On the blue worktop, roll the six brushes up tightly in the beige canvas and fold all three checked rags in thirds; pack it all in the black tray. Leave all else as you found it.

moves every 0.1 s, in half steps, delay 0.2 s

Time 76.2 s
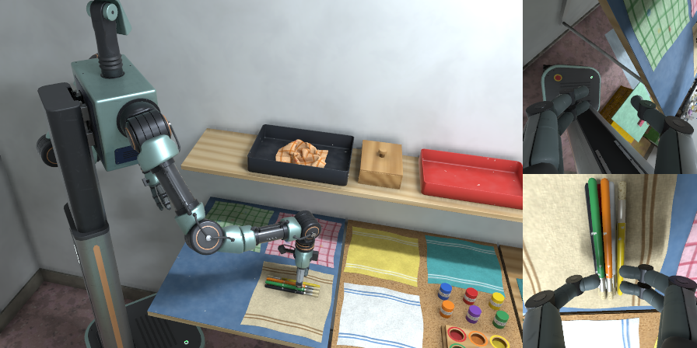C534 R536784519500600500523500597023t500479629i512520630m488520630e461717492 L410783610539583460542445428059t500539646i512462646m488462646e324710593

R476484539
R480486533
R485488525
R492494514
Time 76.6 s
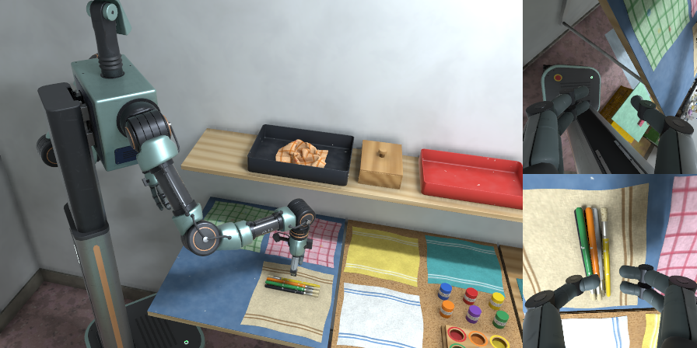C534 R531780527500600500524500597024t500479629i512520630m488520630e459719494 L410783610539583460542445428059t500539646i512462646m488462646e324711593

hold
R498498501
hold
Rt500499501i500501501m500500501
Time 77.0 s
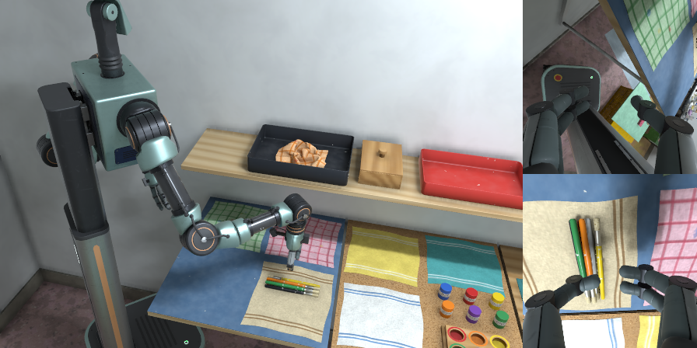C534 R530779529500600500524500597024t500479629i512520630m488520630e458720495 L410783610539583460542445428059t500539646i512462646m488462646e324710593

Rt500494507i500507507m500506507
Rt500478516i500523516m500522516
Rt500463516i500541516m500541516
Rt500458510i500546509m500546509
hold
Rt500481498
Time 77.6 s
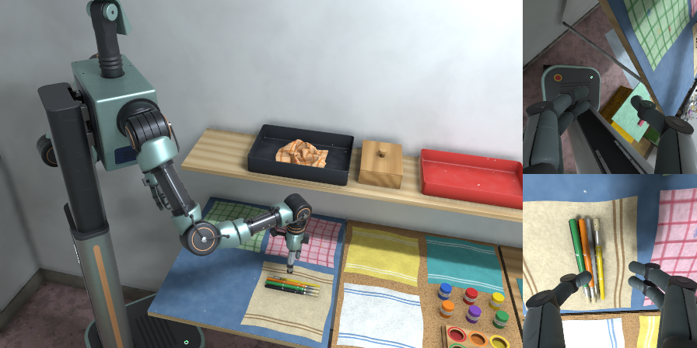C534 R530779529500600500524500597080t500452646i512549648m488549648e458720495 L410783610539583460542445428059t500539646i512462646m488462646e324710593

Rt500491498i500505499
hold
Rt500503500i500496500m500497500
R499500503t500512500i500488500m500489500
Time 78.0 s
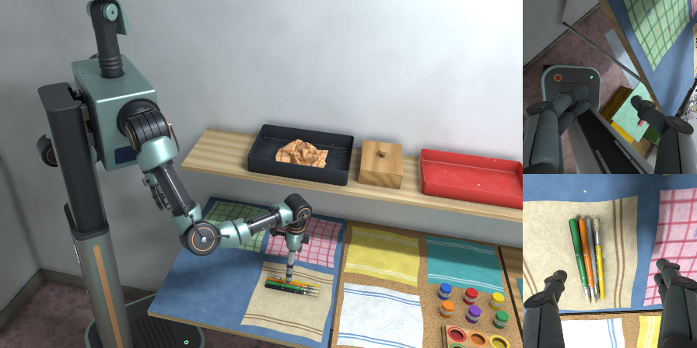C534 R530779529500600500524500597126t500426646i512574647m488573647e458720495 L410783610539583460542445428059t500539646i512462646m488462646e324710593

R501500506
R504500507t500510499i500490499m500490499
R503500505t500507499i500490499m500490499
R501502506t500505500i500490500m500490500
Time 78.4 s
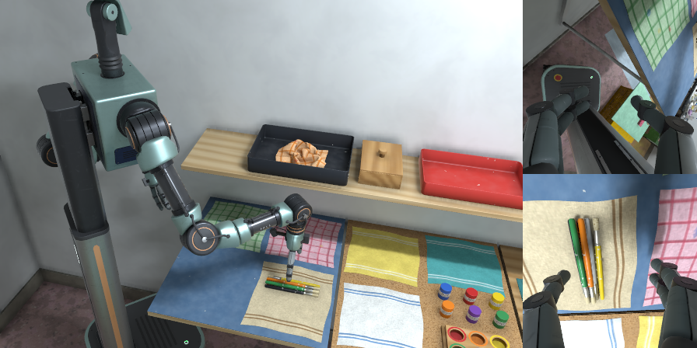C534 R530779530500600500524500597109t500437646i512562647m488563647e459720497 L410783610539583460542445428059t500539646i512462646m488462646e324710593

R501502506t500505500i500489500m500489500
R503500505t500506500i500488500m500488500
R503500505t500507500i500489500m500489500
R501502506t500508500i500488500m500488500
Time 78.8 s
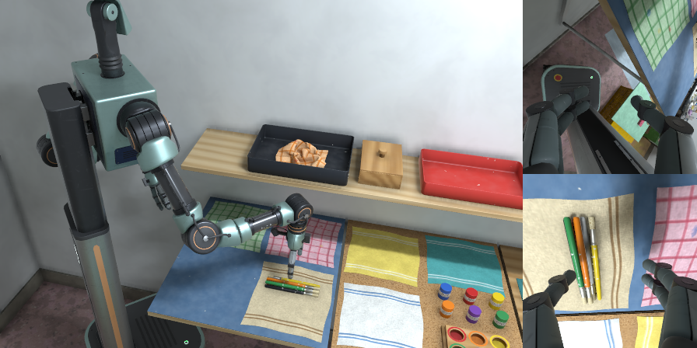C534 R531780531500600500524500597090t500444646i512550647m488551647e459720499 L410783610539583460542445428059t500539646i512462646m488462646e324710593

R501502506t500508500i500488500m500488500
R503500505t500509500i500488500m500488500
R503500505t500509500i500488500m500488500
R501502506t500509500i500488500m500488500
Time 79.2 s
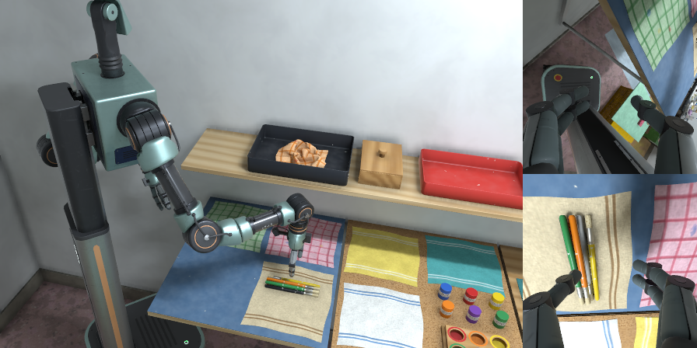C534 R532781532500600500524500597067t500453646i512536647m488537647e460721500 L410783610539583460542445428059t500539646i512462646m488462646e324710593

R501502506t500511500i500495500m500494500
R503502505t500512500i500495500m500494500
R503502505t500512500
R501502506t500501499m500497499
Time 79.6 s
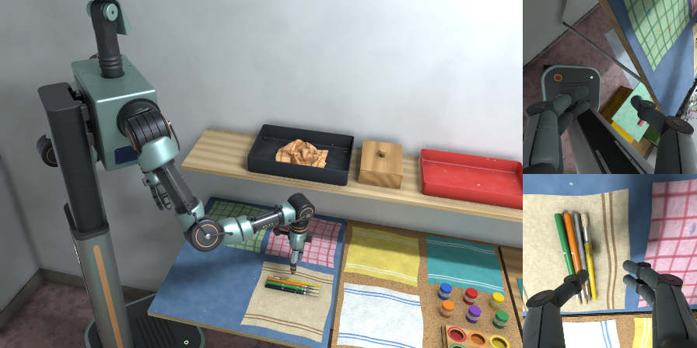C534 R533781534500600500524500597044t500465646i512525647m488525647e460721502 L410783610539583460542445428059t500539646i512462646m488462646e324710593

R500502504t500504499i500495499m500495499
R500504504t500501500i500499500m500499500
R502504503t500506499i500497499m500498499
R502502503t500506499i500497499m500497499
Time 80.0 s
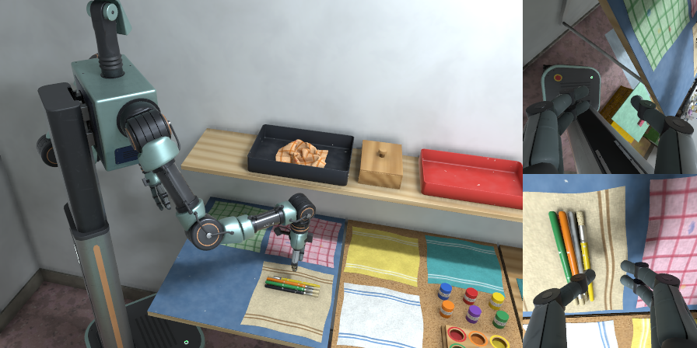C534 R534782535500600500524500597033t500471645i512522646m488521646e461721504 L410783610539583460542445428059t500539646i512462646m488462646e324710593

R500502504t500500501i500501500m500501500
R500504504t500501500i500499500m500499500
R500504504t500500501i500503501m500503501
R500504504
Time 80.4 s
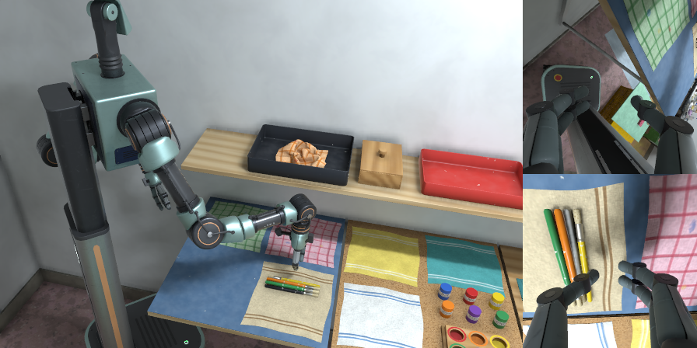C534 R534784535500600500524500597028t500475645i512520646m488520646e461721505 L410783610539583460542445428059t500539646i512462646m488462646e324710593

R499504503
R500506500
R500506500
R499504503
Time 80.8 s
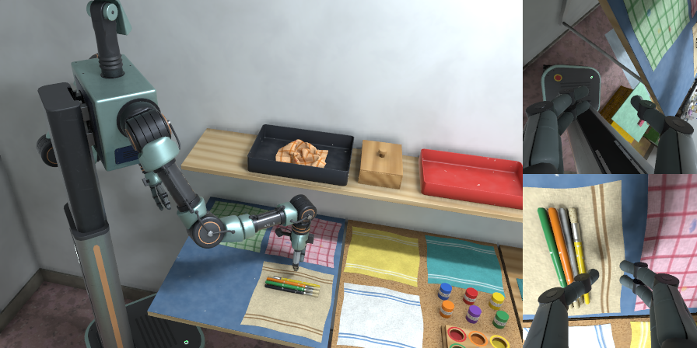C534 R535785536500600500524500597029t500476646i512522647m488522646e461722506 L410783610539583460542445428059t500539646i512462646m488462646e324710593

R499504503
R498506501
R498506501
R498510501
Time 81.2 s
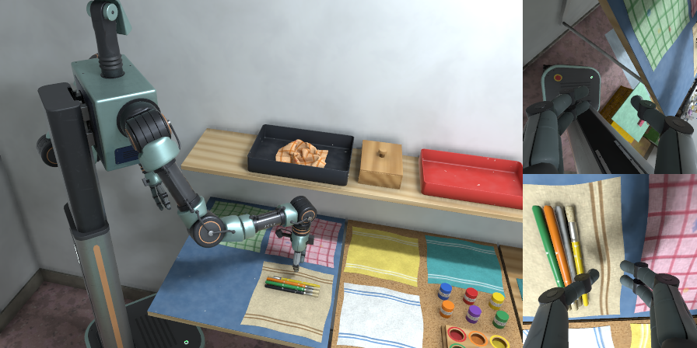C534 R535787536500600500524500597029t500476646i512522647m488522646e462722507 L410783610539583460542445428059t500539646i512462646m488462646e324710593

R498514501
R498516501
R498516501
R498514501
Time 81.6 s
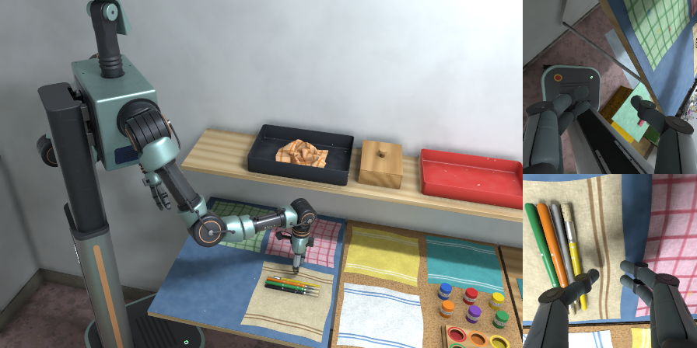C534 R535790536500600500524500597029t500476646i512522647m488522646e462722508 L410783610539583460542445428059t500539646i512462646m488462646e324710593

R497512499
R499506498
hold
hold
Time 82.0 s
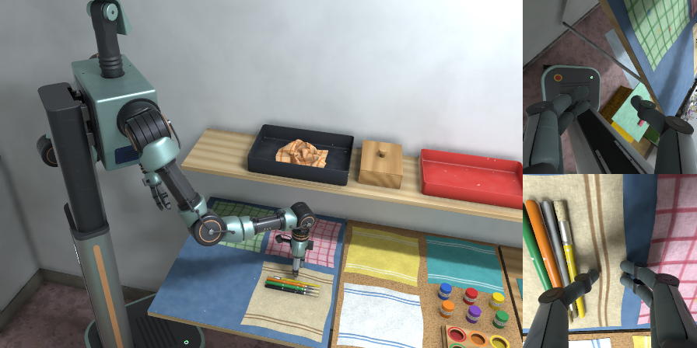C534 R535793537500600500524500597029t500476646i512522647m488522646e462722509 L410783610539583460542445428059t500539646i512462646m488462646e324710593

hold
Rt500503499i500498499m500498499
R498500497t500509497i500494498m500494498
R497500495t500514495i500489497m500490497
R497498495t500515495i500489497m500489497
R497498495i500491498m500491498
